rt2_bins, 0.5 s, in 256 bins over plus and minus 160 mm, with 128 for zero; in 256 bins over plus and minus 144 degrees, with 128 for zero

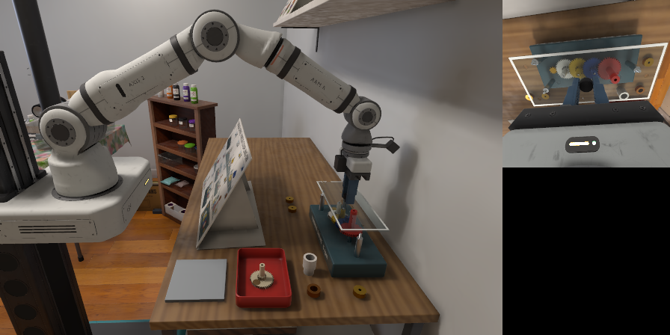R 743 -25 949, -1 0 -100, -2 -100 0, 23. Base. Camera 459 -706 1324, 4 92 -39, 100 -4 1

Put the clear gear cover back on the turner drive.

0 128 127 114 128 128 128 255 128 128 128
